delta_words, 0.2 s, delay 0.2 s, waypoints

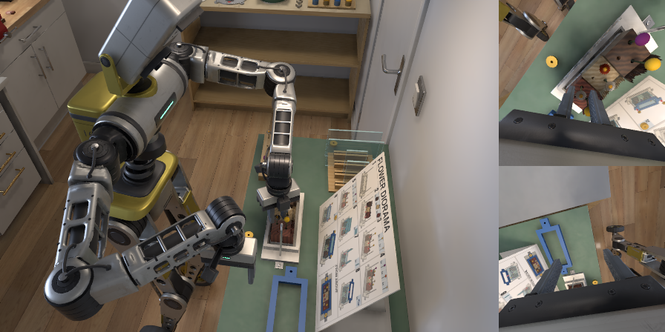R -60 831 491, 0 100 0, -99 0 16, 78. L 58 967 761, 0 100 0, 93 0 37, 27. Base. Camera 1065, -2 71 71, 100 2 0

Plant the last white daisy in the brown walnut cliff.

R right 0 ccw 1 L up 11 tipaway 0 B499500500
